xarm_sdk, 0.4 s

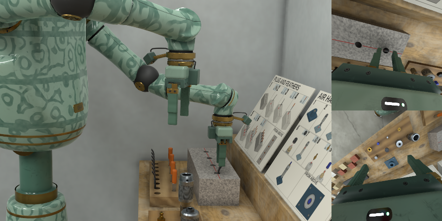R 471 -131 344, 0 0 -100, 0 100 0, 110. L 527 247 131, 0 0 -100, 31 -95 0, 30. Base. Camera 722 -1196 548, -25 95 -17, 96 26 3
right.set_servo_cartesian([471.2, -130.7, 344.2, -180.0, -0.1, -180.0])
right.set_gripper_position(850)
left.set_servo_cartesian([527.3, 246.6, 131.3, -179.8, -0.2, 18.3])
left.set_gripper_position(232)
base.move(0.0, 0.0, 0.0)

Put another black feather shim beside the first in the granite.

right.set_servo_cartesian([471.0, -130.6, 344.2, -180.0, 0.0, -180.0])
left.set_servo_cartesian([479.2, 231.0, 158.5, -179.8, -0.2, 18.3])
base.move(0.2, 0.0, 0.0)
